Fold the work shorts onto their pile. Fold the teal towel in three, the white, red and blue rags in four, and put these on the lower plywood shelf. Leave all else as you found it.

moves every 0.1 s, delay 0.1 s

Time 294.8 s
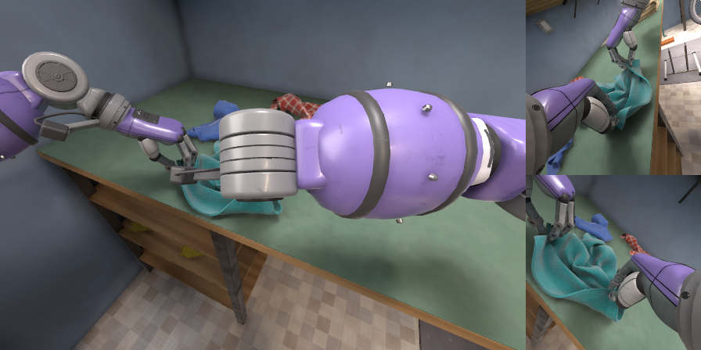C542 R503575322502599514513486598000t513544622i521557625m503558625r487553622e574534288 L459575337512599503403512479000t517456621i520441626m505442625r488448622e388539274 E510542

hold
R502495501 L501495501500498500500
R504489501500499500500 L502490502500497499500
R505486501500498500500 L502487502500496499500
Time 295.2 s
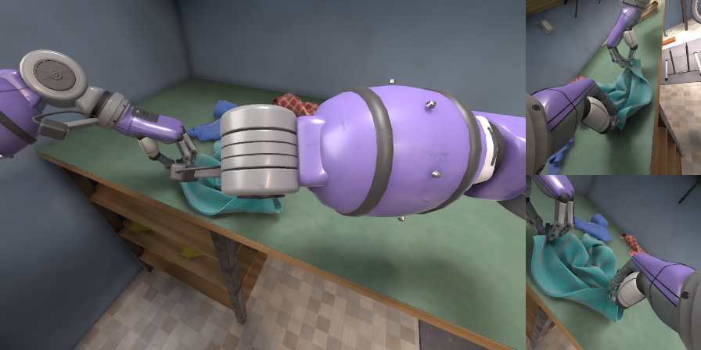C542 R503573322502599514513486598000t513544622i521557625m503558625r487553622e575533288 L460573338512599503404513476000t517456621i520441626m505442625r488448622e388539274 E510542

R505487501 L503487502500496500500
R505486502501499500500 L503486502500495500500
R506485502501498500500 L504486501500495500500
R506485502 L504485502501495499500
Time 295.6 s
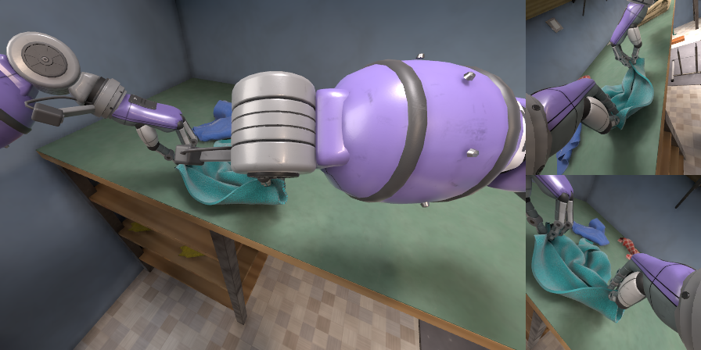C542 R505568323501599515511485598000t513544622i521557625m503558625r487553622e577531287 L461568338512599504405513471000t516456621i520441626m505442625r488448622e388538275 E510542

R507485502500498500500 L504485502501495499500
R508484502 L504485502500494500500
R509483502501498500500e509489495 L505484502500494500500
R510484503501498500500e510489494 L506484502500494499500e501493502
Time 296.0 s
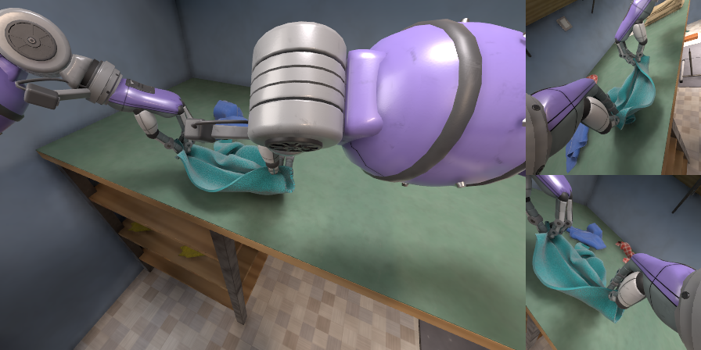C542 R509561324501599515508485599000t513544622i521557625m503558625r487553622e581528285 L463561339512599505408513463000t516456621i521441626m505442625r488448622e388536275 E510542

R510484503501498500500 L506484502501493499500
R512484503501498500500 L507484502501493499500
R512484503 L508484502501493499500
R513483504501498500500 L508484502501493499500
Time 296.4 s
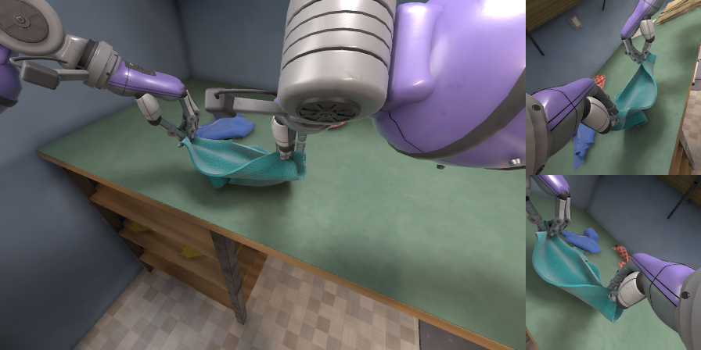C542 R514553325500599516505484599000t514544621i521557625m503558625r487553622e586524282 L466553340513599508413515453000t516456621i521441626m505442625r488448622e389534277 E510542

R514483503 L509484502500493499500
R515484503501498500500 L510484501500493499500
R515484504 L511484501501492499500
R515485504501498500500 L511485501501492499500
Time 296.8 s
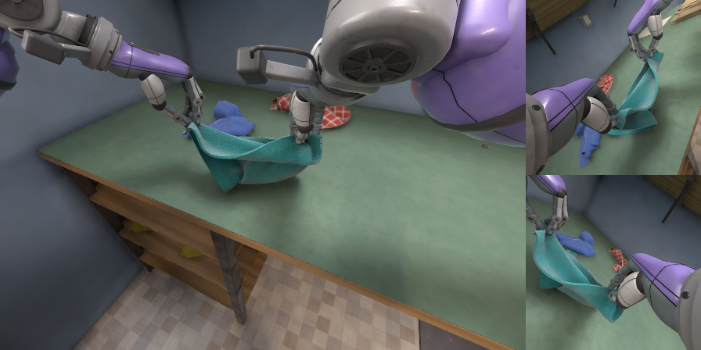C542 R520546327500598518502482598000t514544621i521557625m503558625r487553622e592522278 L470546341514599510419517444000t516456621i521441626m505442625r488449622e391532280 E510542

R515486503 L511486501501493499500
R515487503501499500500 L511487500501494499500
R515487503501498500500e511494490 L511488500501494499500
R515488503e511494490 L511488500501494499500
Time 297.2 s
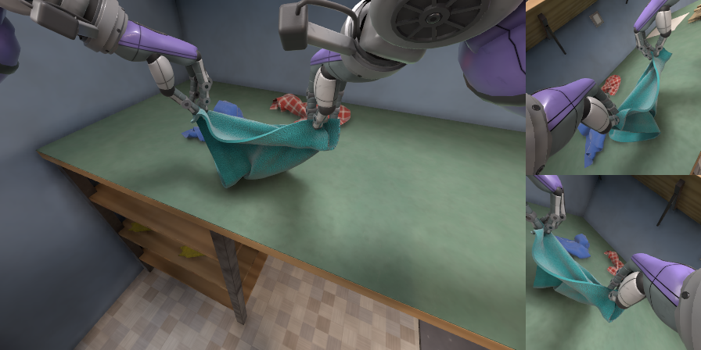C542 R526541328500598519500481598000t514544621i521557625m503558625r487553622e597520274 L475541341514598513425519436000t516455621i521441626m505442625r488449621e394530283 E510542

R515489503500499500500 L511489500500494500500
R515490503501499500500 L511490500500494500500
R514491503501499500500 L510491500501495499500
R513492503501499500500 L510491500501495499500
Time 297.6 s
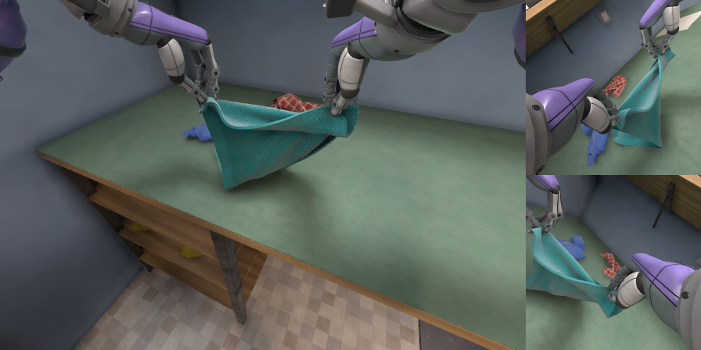C542 R532536329499598520498480598000t514544621i521557625m503558625r487553622e600519271 L479537341514598514430519431000t516455621i521442626m505442625r488449621e396528285 E510542

R512492503 L509492500501495499500
R512493502500499499500 L510493500500496499500e507492506
R512494502500498499500 L508494500500496500500
R508496501 L505496499
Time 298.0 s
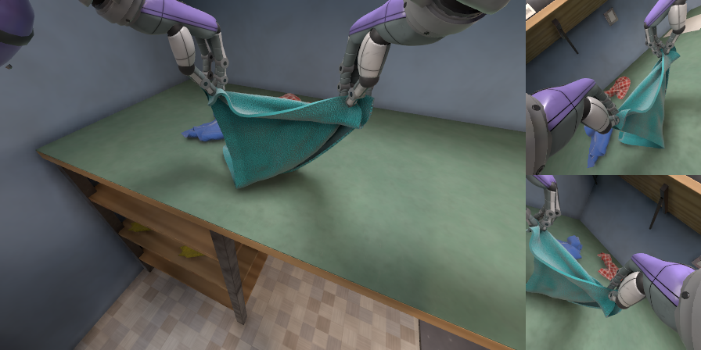C542 R538533330499598521496479598000t514544621i521557625m503558625r487553622e604519268 L483533341514598516436521426000t516455621i521442626m505442625r488449621e400524289 E510542

hold
L500500500
hold
hold
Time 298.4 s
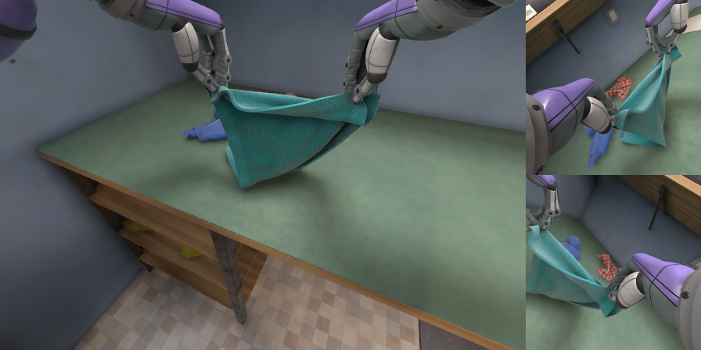C542 R539533330499598521496479598000t514544621i521557625m503558625r487553622e604519267 L484533341513598516436521426000t516455621i521442626m505442625r488449621e400524289 E510542

hold
hold
hold
hold
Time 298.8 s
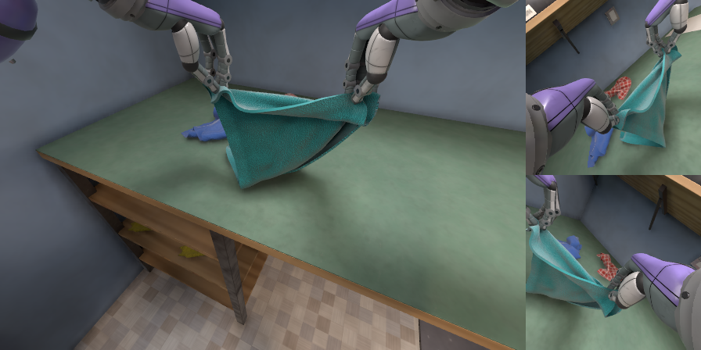C542 R538533330499598521496479598000t514544621i521557625m503558625r487553622e604519267 L484533341513598516436521426000t516455621i521442626m505442625r488449621e400524289 E510542

hold
R500497500 L500497500
R500493500e498500502 L499492500e503501502
R500487500e497499503 L499487499e503497502
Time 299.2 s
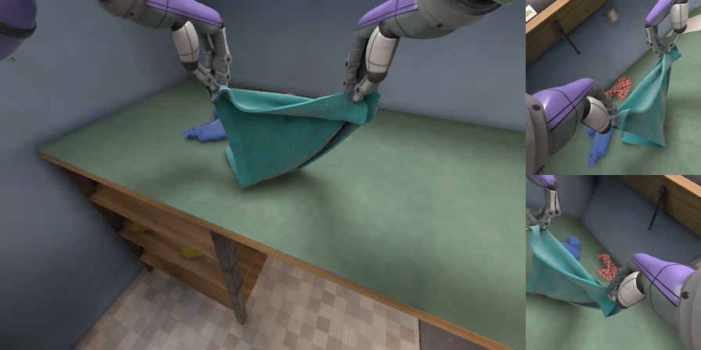C542 R538532330499598521496479598000t514544621i521557625m503558625r487553622e604519267 L484532341513598516436521426000t516455621i521442626m505442625r488449621e400524289 E510542

R500483500501500500500e496495502 L500484500e504492501
R500480499e496490502 L500480500e504489501
R500476499e495487502 L500475500501499500500e506487502
R500472500e493485503 L500472499e507484503
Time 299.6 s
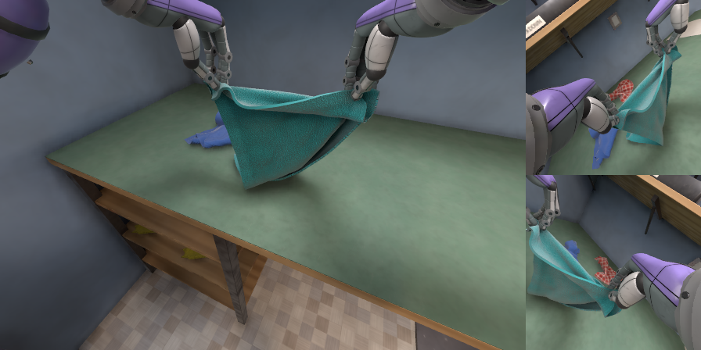C542 R539532332499598522496478598000t514544621i521557625m503558625r487553622e603525270 L484532343514598516436521426000t516455621i521442626m505442625r488449621e403529292 E510542

R500473500e494483502 L500473500e506483502
R500476500e496483500 L500476500e504482500
R500477500e496482500 L500477500e503482500
R500480500e497484500 L500480500e502483499
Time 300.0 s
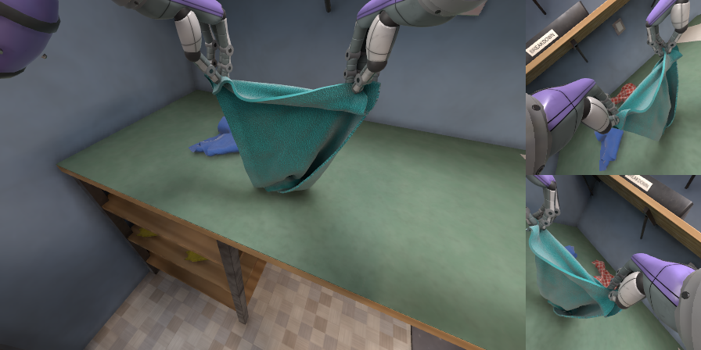C542 R539530334499598521496479598000t514544621i521557625m503558625r487553622e600526273 L485530345513598517437521426000t516455621i521442626m505442625r488449621e406530295 E510542

R500480500e497485499 L500480500e503484500
R500479500e497483499 L500479500e503483500
R500479500e498483499 L500479500e502482499
R500480500e497484499 L500480500e502484499
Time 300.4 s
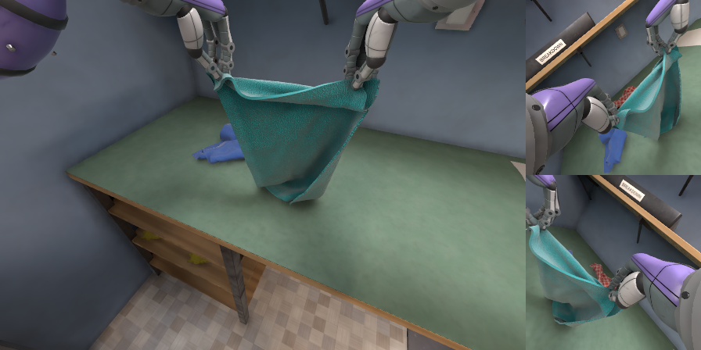C542 R540529336499598521496479598000t514544621i521557625m503558625r487553622e599527275 L485529347513598517437521426000t516455621i521442626m505442625r488449621e407531297 E510542

R500479500e497483499 L500479500e503483499
R500476500501500500500e497481498 L500476500e502480499
R500478500e498482498 L500479500e502482498
R500478499e497482498 L500478500500500500500e503482498
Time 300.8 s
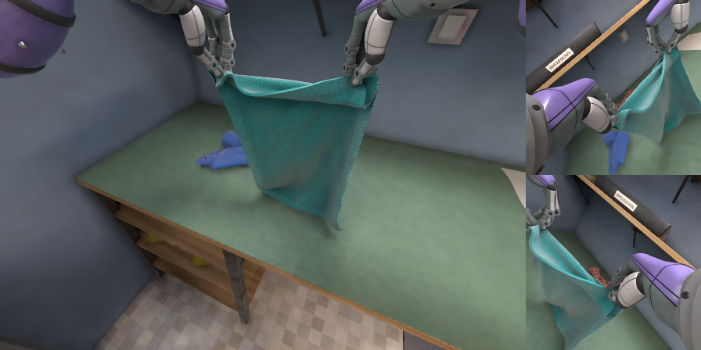C542 R540529338499598522496478597000t514544621i521557625m503558625r487553622e599530277 L485529349514598517437522426000t516455621i521442626m505442625r488449621e409533298 E510542

R500476499e497479497 L500476500e502479497
R500477500e497479497 L500476499501500500500e502479497
R500480500e497482497 L500480499e502482497
R500481500e497483497 L500481500e502482497
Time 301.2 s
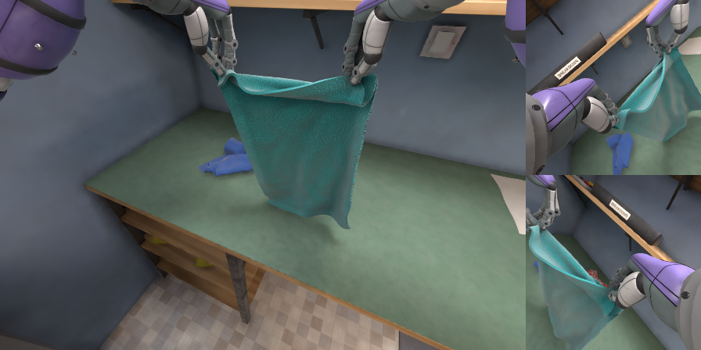C542 R540529341499598522496478597000t514544621i521557625m503558625r487553622e598531279 L486529352514597518437522426000t516455621i521442626m505442625r488449621e411535301 E510542

R500482500e497484496 L500482500e502483496
R500481500e496483496 L500481500e503482496
R500481500e496483495 L500481500e503482495
R500484500e495486494 L500485501499500500500e504484495
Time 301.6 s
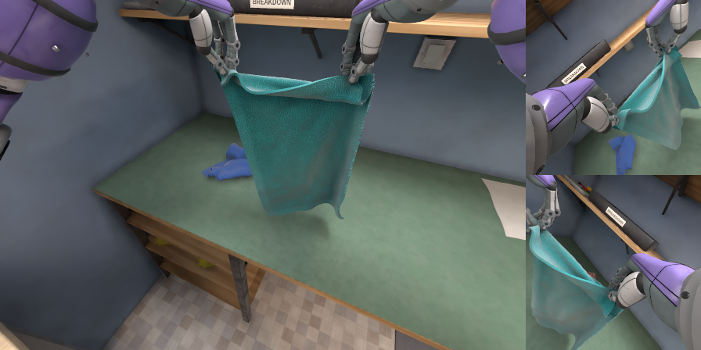C542 R541531345499598522496478597000t514544621i521557625m503558625r487553622e597533281 L487531356514597518437522426000t516455621i521442626m505442625r488449621e413536303 E510542

R500489500e496487492 L500489501e503485493
R501494501499500500500e496493494 L500494501e503491494
R501500502e495501498 L500500501499500500500e503499498
R500503502 L500503502e503503501
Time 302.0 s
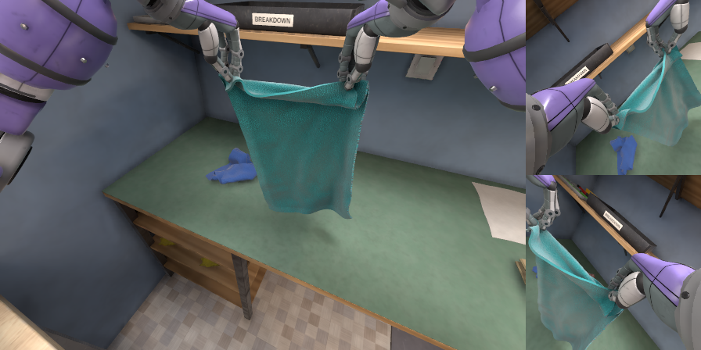C542 R542536350499598521496479598000t514544621i521557625m503558625r487553622e595538283 L488536361514598516436521426000t516455621i521442626m505442625r488449621e415540305 E510542

hold
hold
R500496498500500500500
hold
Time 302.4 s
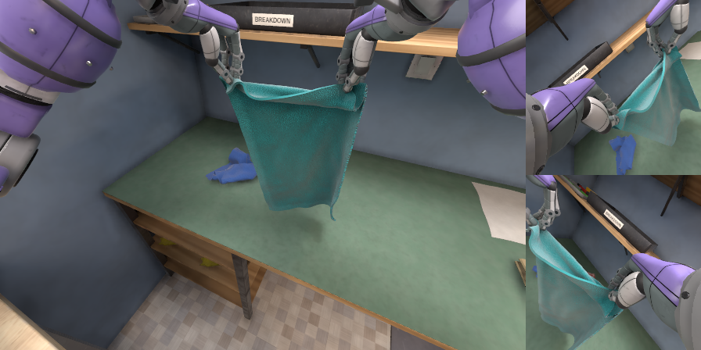C542 R542536350499598521496479598000t514544621i521557625m503558625r487553622e595538283 L488536361514598516436521426000t516455621i521442626m505442625r488449621e415540305 E510542

hold
hold
hold
hold
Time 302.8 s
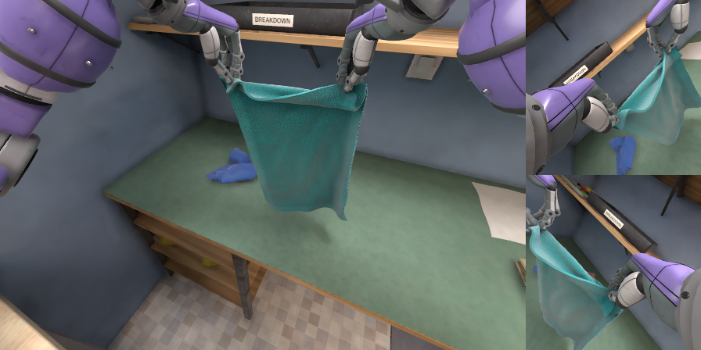C542 R542536350499598521496479598000t514544621i521557625m503558625r487553622e595538283 L488536361514598516436521426000t516455621i521442626m505442625r488449621e415540305 E510542

hold
hold
hold
hold
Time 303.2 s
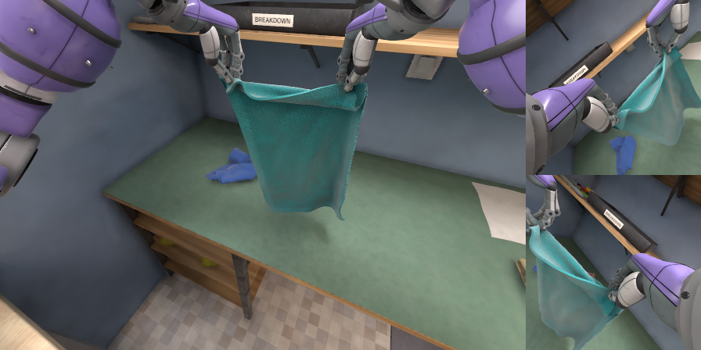C542 R542536350499598521496479598000t514544621i521557625m503558625r487553622e595538283 L488536361514598516436521426000t516455621i521442626m505442625r488449621e415540305 E510542

hold
hold
hold
hold
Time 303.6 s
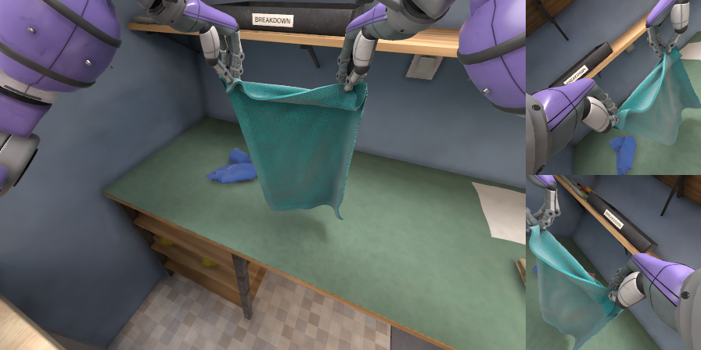C542 R542536350499598521496479598000t514544621i521557625m503558625r487553622e595538283 L488536361514598516436521426000t516455621i521442626m505442625r488449621e415540305 E510542

hold
hold
hold
hold
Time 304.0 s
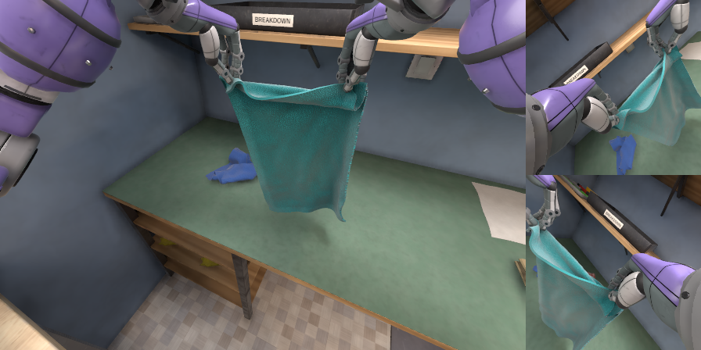C542 R542536350499598521496479598000t514544621i521557625m503558625r487553622e595538283 L488536361514598516436521426000t516455621i521442626m505442625r488449621e415540305 E510542

hold
hold
hold
hold
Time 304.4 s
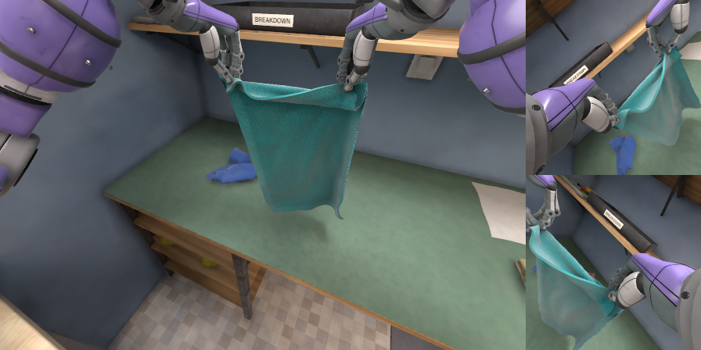C542 R542536350499598521496479598000t514544621i521557625m503558625r487553622e595538283 L488536361514598516436521426000t516455621i521442626m505442625r488449621e415540305 E510542

hold
hold
hold
hold
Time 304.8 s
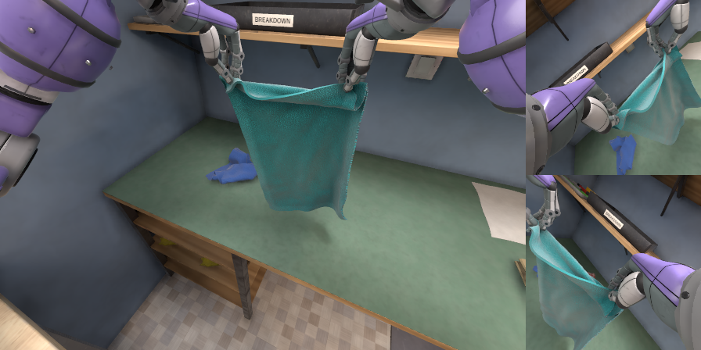C542 R542536350499598521496479598000t514544621i521557625m503558625r487553622e595538283 L488536361514598516436521426000t516455621i521442626m505442625r488449621e415540305 E510542

hold
hold
hold
hold
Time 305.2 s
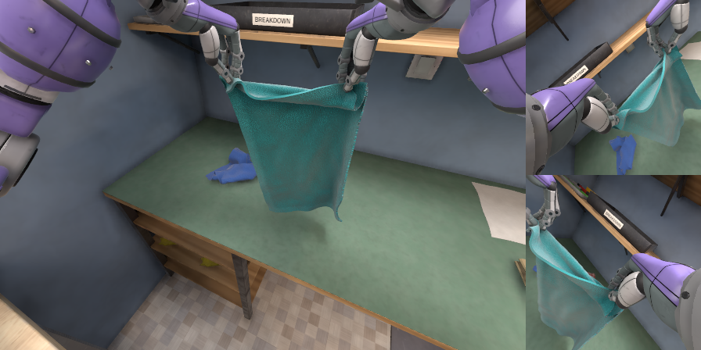C542 R542536350499598521496479598000t514544621i521557625m503558625r487553622e595538283 L488536361514598516436521426000t516455621i521442626m505442625r488449621e415540305 E510542

hold
hold
hold
hold
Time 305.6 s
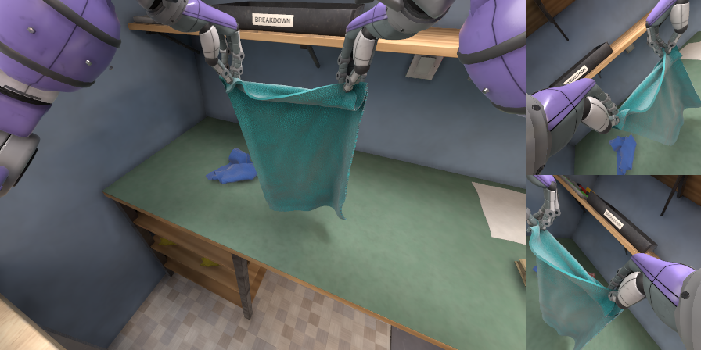C542 R542536350499598521496479598000t514544621i521557625m503558625r487553622e595538283 L488536361514598516436521426000t516455621i521442626m505442625r488449621e415540305 E510542

Rt506531482m502487494
R501500500t505524488i499481492m502490496
R503500500t504517493i499486495m501492497
R504500499t502510496i499489496m500494497r500499500
R503500499t502507498i498491497m500494498r500498500
R503500499t502505499i499492498m501495498
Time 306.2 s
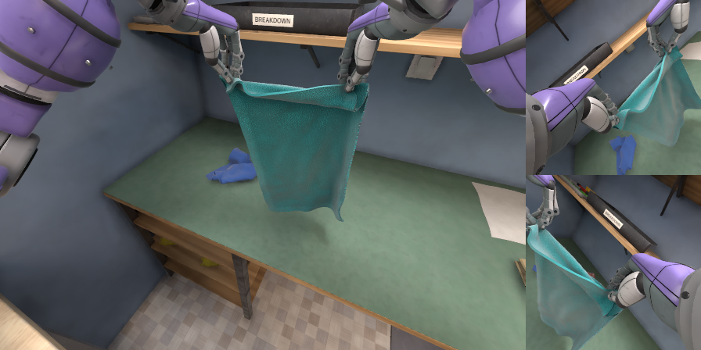C542 R543536350499598521496479598000t514543622i522558626m504559626r487552622e596538283 L488536361514598516436521426000t516455621i521442626m505442625r488449621e415540305 E510542

R503500499t501504499i499493498
R504500499t501503499i499494498m500496498
R504500500t501503499
R503499500i499495498
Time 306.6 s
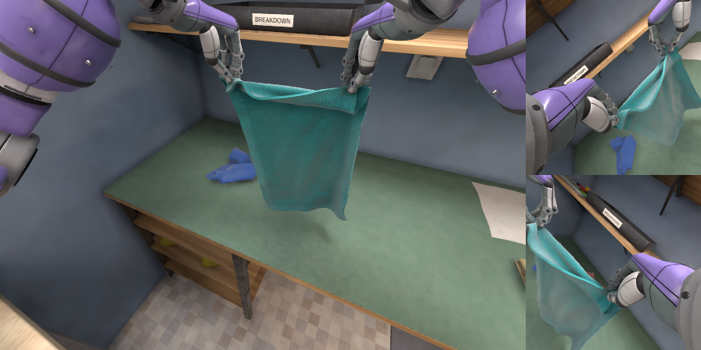C542 R544536349499598521496479598001t515542623i521557626m504558626r487551622e597538282 L488536361514598516436521426000t516455621i521442626m505442625r488449621e415540305 E510542

R503499499t501503500
R504500499i500496499m501497499
R504500499t501503500
R503500500t501503499
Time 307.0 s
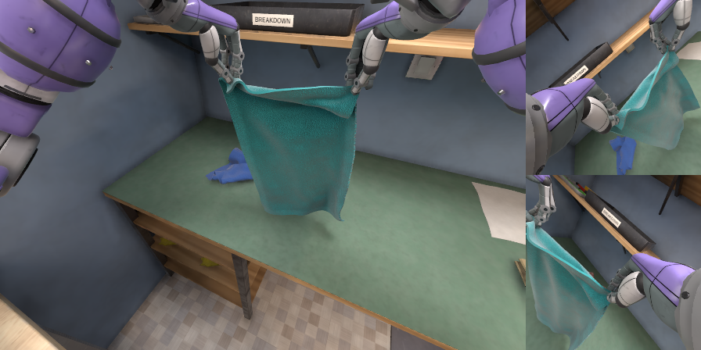C542 R546536349499598521496479598001t515541624i521557626m504556625r487551622e598538281 L488536361514598516436521426000t516455621i521442626m505442625r488449621e415540305 E510542

R503500500r500499500
hold
hold
hold
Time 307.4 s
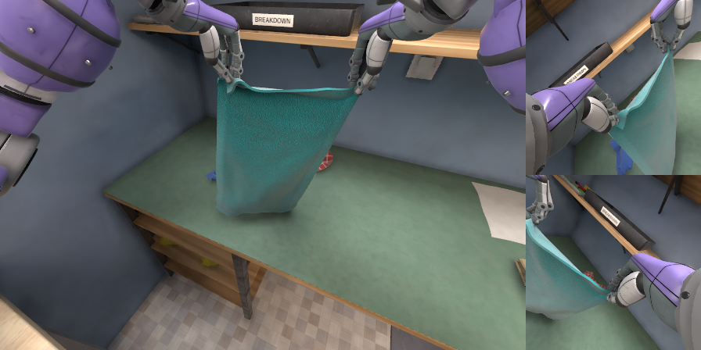C542 R547536349499598521496479598001t515540624i521556626m504556625r487550622e598539281 L488536361514598516437521426000t516455621i521442626m505442625r488449621e415540305 E510542

hold
hold
hold
R499499500
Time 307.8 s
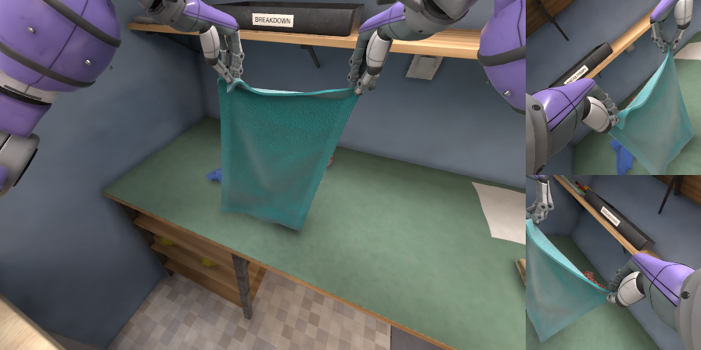C542 R547536349499598521496479598001t515540624i521556626m504556625r487550622e598538281 L488536361514598516437521426000t516455621i521442626m505442625r488449621e415540305 E510542

hold
hold
hold
hold
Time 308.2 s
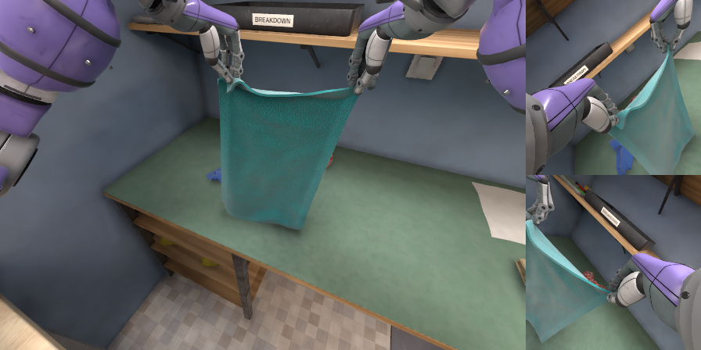C542 R547536349499598521496479598001t515540624i521556626m504556625r487550622e598538281 L488536361514598516437521426000t516455621i521442626m505442625r488449621e415540305 E510542

hold
hold
hold
hold
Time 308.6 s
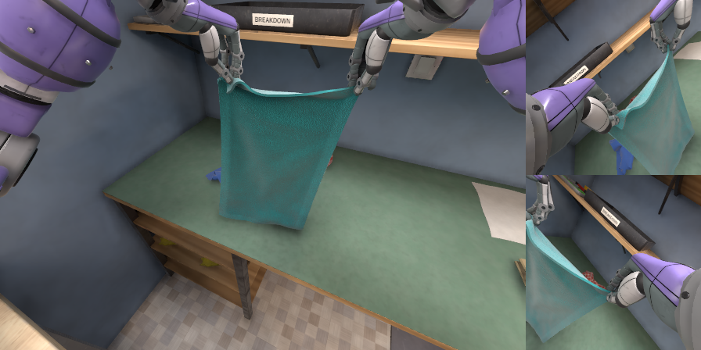C542 R547536349499598521496479598001t515540624i521556626m504556625r487550622e598538281 L488536361514598516437521426000t516455621i521442626m505442625r488449621e415540305 E510542

hold
hold
hold
hold
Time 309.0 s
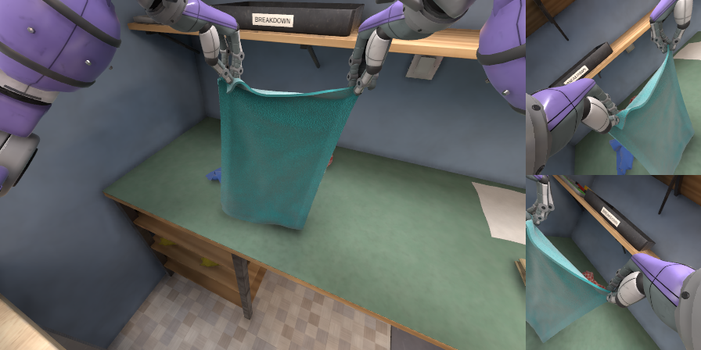C542 R547536349499598521496479598001t515540624i521556626m504556625r487550622e598538281 L488536361514598516437521426000t516455621i521442626m505442625r488449621e415540305 E510542

hold
hold
hold
hold
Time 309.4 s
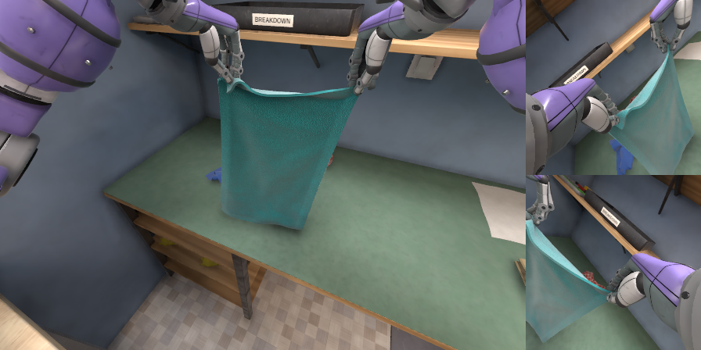C542 R547536349499598521496479598001t515540624i521556626m504556625r487550622e598538281 L488536361514598516437521426000t516455621i521442626m505442625r488449621e415540305 E510542

hold
hold
hold
hold
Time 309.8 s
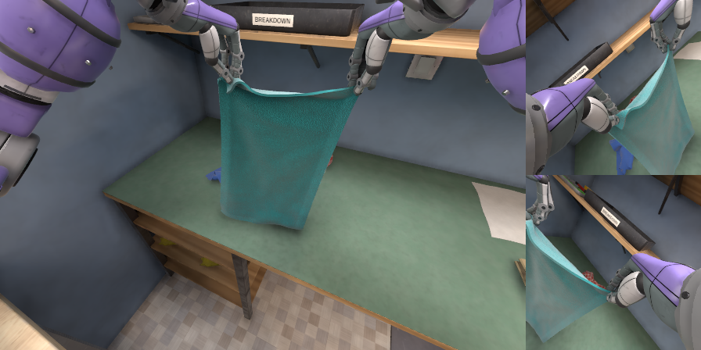C542 R547536349499598521496479598001t515540624i521556626m504556625r487550622e598538281 L488536361514598516437521426000t516455621i521442626m505442625r488449621e415540305 E510542

hold
hold
Rt501508498i499493498m500497499
Rt501513495i499490496m500495498
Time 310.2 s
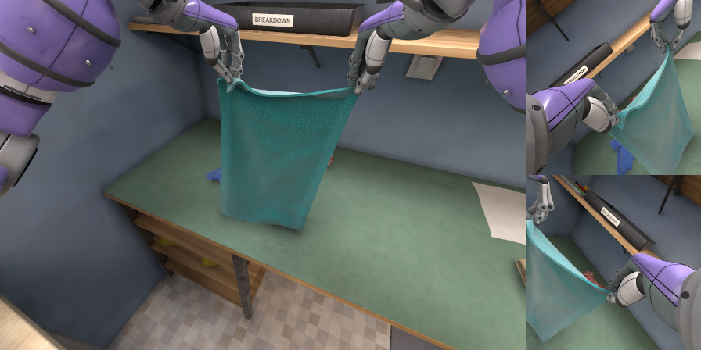C542 R547536349499598521496479598001t515540624i521556626m504556625r487550622e598538281 L488536361514598516437521426000t516455621i521442626m505442625r488449621e415540305 E510542

Rt502516494i499489496
Rm500495498
Rt502516494
hold
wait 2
